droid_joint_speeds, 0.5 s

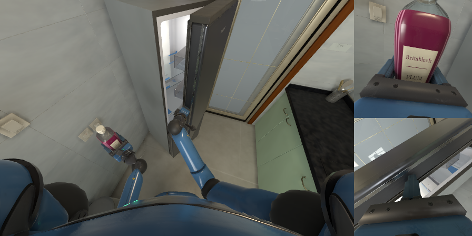R joints -35 12 109 -49 -74 -27, 597 -36 359, 88 -26 -39, -27 41 -87, 0. L joints -7 -28 120 -95 -61 -91, 385 379 324, 57 81 10, 82 -58 -1, 73. Torso joints 827. Base. Head 2 53. Camera 96 9 915, 61 1 -79, 3 -100 0

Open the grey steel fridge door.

[0.32, -0.29, 0.44, 0.46, 0.11, -0.39, 1.00, 0.00, 0.00, 0.00, 0.00, 0.00, 0.00, 0.26, 0.000, 0.000, 0.000, 0.000, 0.00, 0.00]
